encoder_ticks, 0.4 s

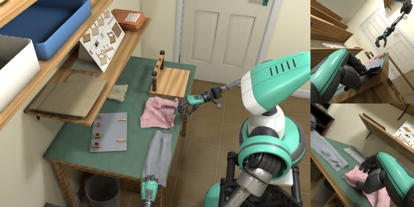R joints -50 73 30 133 9 -3 54, 444 -230 94, 49 31 -81, 69 43 58, 30, tips 15 24 124, 21 69 125, 4 69 125, -13 69 122, -28 71 109. L joints 36 39 -31 58 -34 87 71, 500 195 21, 9 -86 -51, -4 51 -86, 0, tips 16 -30 123, 21 -45 124, 4 -46 124, -13 -47 122, -27 -49 109. Torso joints 198. Base. Camera 295 995 1286, 19 -71 -67, -97 -26 0
1484,2879,2393,3566,2147,2012,2662,30,15,24,124,21,69,125,4,69,125,-13,69,122,-28,71,109,2459,2496,1694,2706,1666,3034,2856,0,16,-30,123,21,-45,124,4,-46,124,-13,-47,122,-27,-49,109,198,0,0,2048

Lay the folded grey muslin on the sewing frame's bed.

1483,2879,2393,3566,2147,2012,2662,30,15,24,124,21,69,125,4,69,125,-12,69,122,-28,72,110,2459,2499,1695,2709,1668,3034,2858,0,16,-35,122,21,-43,123,4,-44,124,-13,-47,122,-27,-49,109,198,0,0,2048
